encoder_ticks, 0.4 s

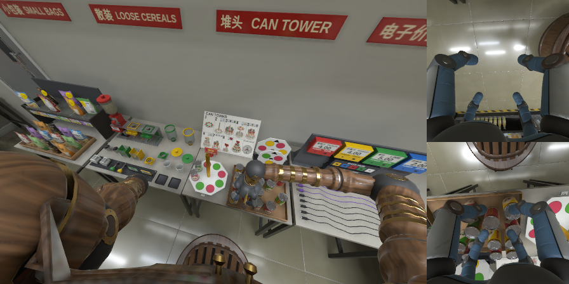R joints 43 68 -117 127 56 -83 53, 432 -80 134, 0 0 -100, 78 62 0, 72, tips 0 -46 179, 45 0 179, 0 46 178, -46 0 179. L joints 33 37 88 94 -37 -94 7, 79 782 27, 0 -1 -100, 64 -77 0, 120, tips 0 70 179, 69 0 179, 0 -69 179, -69 0 179. Torso joints 453. Base. Camera 111 20 934, 63 15 -76, 23 -97 0
2534,2827,715,3495,2687,1104,2655,72,0,-46,179,45,0,179,0,46,178,-46,0,179,2423,2468,3049,3112,1626,975,2123,120,0,70,179,69,0,179,0,-69,179,-69,0,179,453,0,0,2048

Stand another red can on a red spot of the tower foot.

2689,2882,649,3530,2678,1159,2583,72,0,-45,179,45,0,178,0,46,179,-45,0,178,2423,2468,3049,3111,1626,977,2124,121,0,70,179,70,0,179,0,-70,179,-70,0,179,454,0,0,2048
